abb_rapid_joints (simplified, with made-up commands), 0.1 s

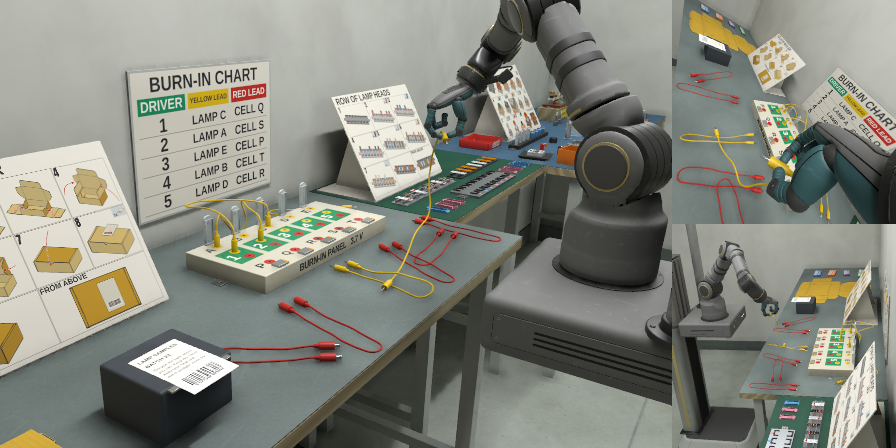R joints 16 35 -44 84 -119 -86 76, 431 -244 250, -7 11 -99, 81 58 0, 2, tips 15 28 90, 15 46 92, 5 38 53. Torso joints 584. Base. Camera -75 938 499, 51 -80 -32, -84 -54 2
MoveAbsJ [16.4,34.9,-44.0,84.0,-119.4,-85.9,76.0], v10, fine, tool0;
g_MoveTo 1.7;
Set_thumb [15.1,27.9,90.4];
Set_index [15.5,46.5,92.0];
Set_middle [5.4,38.0,52.6];
Set_torso [584.1];
Set_base [0.0,0.0,0.0];

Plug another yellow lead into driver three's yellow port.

MoveAbsJ [24.3,42.4,-42.2,71.5,-117.4,-90.5,71.3], v500, fine, tool0;
g_MoveTo 0.0;
Set_thumb [16.7,40.7,83.5];
Set_index [18.1,34.6,84.2];
Set_middle [5.5,38.1,52.5];
